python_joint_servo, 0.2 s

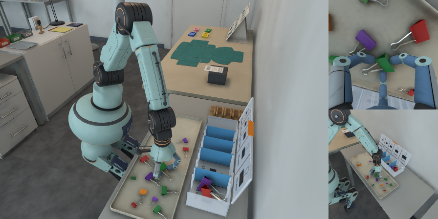R joints 44 25 112 14 35 -137, 302 -321 5, 1 0 -100, 14 99 0, 37, tips 0 -29 133, 22 12 133, -22 12 133. Torso joints 161. Base. Camera 443 -885 714, -19 79 -59, 97 23 0
arm.servo_j([0.776, 0.443, 1.951, 0.242, 0.616, -2.391])
arm.gripper.move(0.037)
arm.move_thumb(0.000, -0.029, 0.133)
arm.move_index(0.022, 0.012, 0.133)
arm.move_middle(-0.022, 0.012, 0.133)
torso.move(0.161)
base.move(0.000, 0.000, 0.000)

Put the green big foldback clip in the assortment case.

arm.gripper.move(0.034)
arm.move_thumb(0.000, -0.023, 0.133)
arm.move_index(0.023, 0.014, 0.133)
arm.move_middle(-0.021, 0.013, 0.133)
